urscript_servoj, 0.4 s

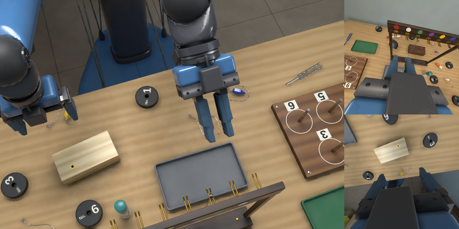R joints 7 7 107 0 -114 -7, 462 -264 181, 0 0 -100, 0 -100 0, 94. L joints -27 12 104 -24 -66 27, 627 30 287, 81 0 -59, 0 -100 0, 22. Torso joints 802. Base. Camera 823 -115 883, -38 12 -92, 31 95 0
servoj([0.1258, 0.1178, 1.8688, -0.0004, -1.9870, -0.1259]) # right
rq_move(0) # right
servoj([-0.4697, 0.2011, 1.8072, -0.4118, -1.1606, 0.4634]) # left
rq_move(195) # left
set_torso([0.802])
set_base([0.000, 0.000, 0.0000])

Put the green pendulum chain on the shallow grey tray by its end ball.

servoj([-0.5493, 0.2435, 1.6617, -0.6955, -0.8737, 0.7026]) # left
